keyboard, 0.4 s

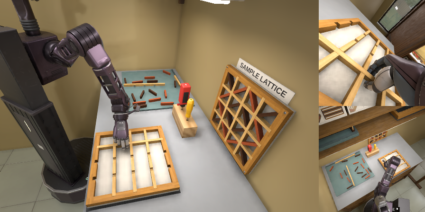R -124 588 472, -1 100 -2, 16 -2 -99, 19, tips 13 23 104, 20 55 105, 6 55 106, -9 34 55, -18 33 49. Base. Camera 614, 3 61 79, 100 -5 0

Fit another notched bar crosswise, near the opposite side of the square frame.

> r31
